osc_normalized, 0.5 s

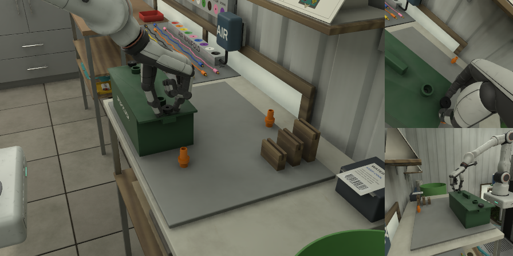R 555 48 160, -1 0 -100, 99 14 -1, 14, tips 20 42 177, 22 91 179, 10 63 99, -14 58 89, -31 58 80. Base. Camera 321 -763 612, 30 80 -52, 94 -35 0

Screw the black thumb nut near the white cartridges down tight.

[0.000, 0.000, 0.000, 0.000, 0.000, 0.000, 0.95, -0.129, 0.058, -0.002, 0.123, -0.057, -0.003, 0.000, 0.000, 0.000, 0.000, 0.000, 0.000, 0.000, 0.000, 0.000, 0.000, 0.000, 0.000]
